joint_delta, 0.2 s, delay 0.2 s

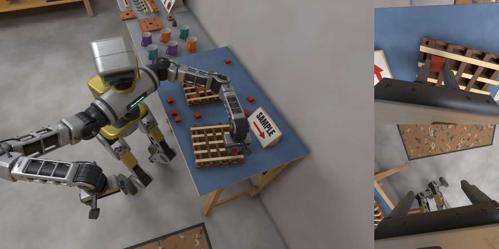R joints 2 116 14 120 -59 90 -117, 314 -345 192, 0 0 -100, -50 -86 0, 110. L joints 83 29 -74 76 -104 101 0, 545 179 71, 6 6 -100, -69 -72 -9, 30. Torso joints 342. Base. Camera 649 -352 983, -33 45 -83, 78 63 3

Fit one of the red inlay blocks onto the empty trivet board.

R499500500500500500500500 L488506497511493486504470 B500500500
